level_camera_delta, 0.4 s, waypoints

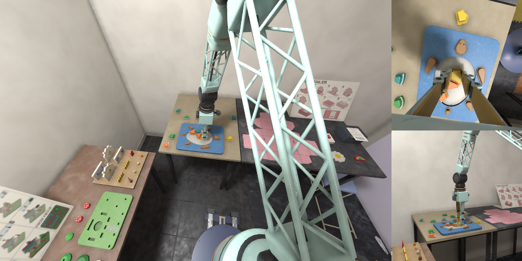R 63 771 626, 0 100 0, -7 0 -100, 34. Base. Camera 1582, 0 76 65, 100 0 0

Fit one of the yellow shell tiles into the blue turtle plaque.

R500506500500498500515 B500500500
